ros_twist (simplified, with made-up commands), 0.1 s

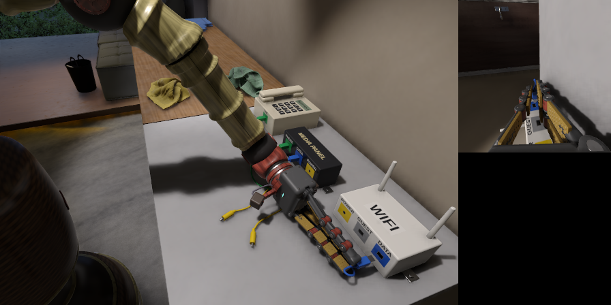R 545 -596 748, -19 -97 -18, 7 17 -98, 10. Camera 228 -643 1175, 51 58 -63, 76 -65 1

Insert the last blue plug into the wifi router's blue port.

twist: {linear: {x: 0.038, y: -0.018, z: 0.001}, angular: {x: -0.01, y: 0.19, z: -0.02}}
gripper: {position: 0.006}
